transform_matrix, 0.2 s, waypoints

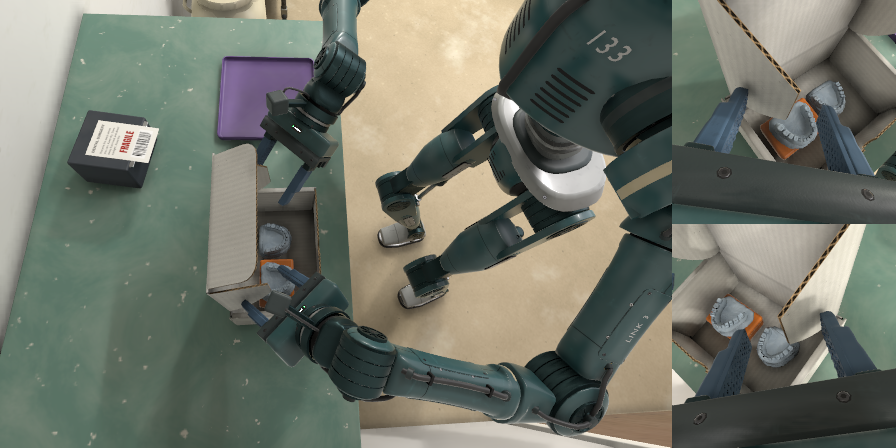R 520 4 153, 64 42 -65, 55 -83 1, 62. L 561 175 151, 41 -64 -65, -85 -52 -1, 62. Base. Camera 544 308 744, -17 -33 -93, -96 28 8
right matrix: 0.535 0.555 0.637 0.520 0.368 -0.832 0.415 0.004 0.760 0.012 -0.649 0.153; gripper: 0.062
left matrix: 0.330 -0.852 0.407 0.561 -0.557 -0.524 -0.645 0.175 0.762 -0.014 -0.647 0.151; gripper: 0.062
base: 0.000 0.000 0.000

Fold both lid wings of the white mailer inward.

right matrix: 0.460 0.615 0.640 0.512 0.469 -0.781 0.412 -0.027 0.754 0.111 -0.648 0.153
left matrix: 0.223 -0.885 0.408 0.566 -0.614 -0.453 -0.646 0.206 0.757 -0.106 -0.645 0.152
